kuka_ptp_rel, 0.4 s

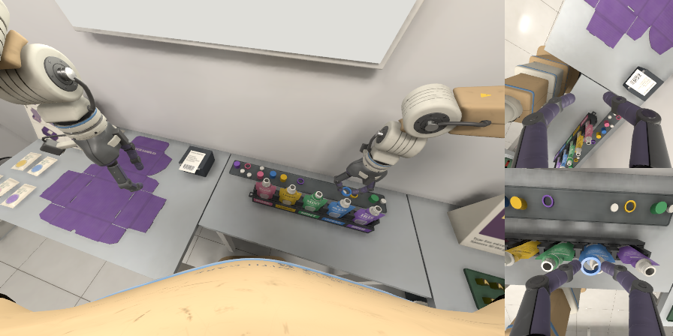R joints 100 46 -117 113 -69 -2 -99, 347 -311 188, 1 1 -100, -27 -96 -1, 27, tips 0 -19 146, 0 25 146. L joints 121 45 -103 129 -83 23 12, 307 277 340, 0 0 -100, 95 32 0, 40, tips 0 29 146, 0 -28 146. Torso joints 626. Base. Head 0 55. Camera 88 0 684, 57 0 -82, 0 -100 0

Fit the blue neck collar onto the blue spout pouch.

R: PTP_REL {A1 -0.20, A2 3.88, A3 -0.03, A4 8.54, A5 -0.96, A6 -3.31, A7 4.25}
R: GRIP(12.2)
L: PTP_REL {A1 -0.07, A2 -0.07, A3 -0.07, A4 -0.26, A5 -0.01, A6 -0.04, A7 -0.20}
L: GRIP(40.0)
